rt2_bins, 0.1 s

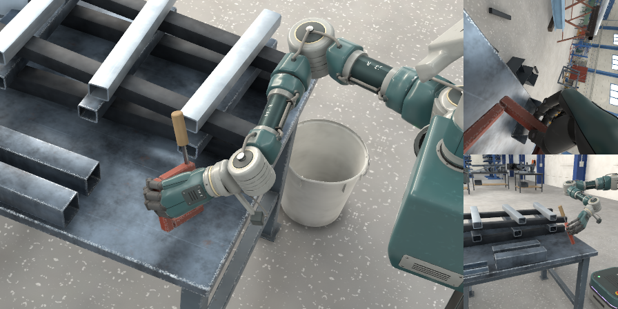R 555 41 777, 72 -39 -58, 40 91 -13, 14, tips 19 31 124, 25 61 126, 4 59 125, -12 56 121, -28 56 109. Camera 158 906 1923, 20 -66 -73, -92 -37 9

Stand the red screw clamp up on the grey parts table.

0 128 122 129 124 115 125 254 128 128 128 128 128 128 128 128 128 128 128 128 128 128 128
